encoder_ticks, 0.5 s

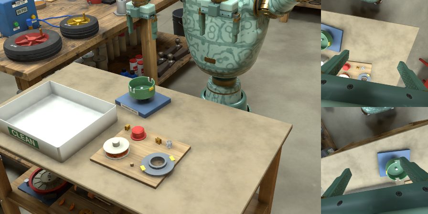R joints 125 36 -98 105 -105 112 -148, 452 -143 241, 0 0 -100, 0 100 0, 110. L joints 134 39 -101 87 163 -129 95, 497 224 327, 0 0 -100, 0 100 0, 110. Torso joints 296. Base. Camera 1541 793 826, -65 -52 -55, -60 80 -4
3465,2456,937,3246,856,3325,362,110,3571,2491,900,3041,3899,583,3128,110,296,0,0,2048

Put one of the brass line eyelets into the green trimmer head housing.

3465,2455,936,3244,856,3325,360,110,3570,2490,900,3038,3899,583,3127,110,296,7,1,2029
